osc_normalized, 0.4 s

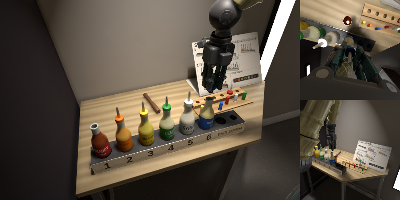R 548 -187 266, 1 0 -100, -31 -95 0, 28. Camera 208 276 623, 68 -40 -61, -55 -84 -6

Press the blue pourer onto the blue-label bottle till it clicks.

[-0.026, 0.034, -0.006, -0.006, -0.003, 0.015, 1.00]
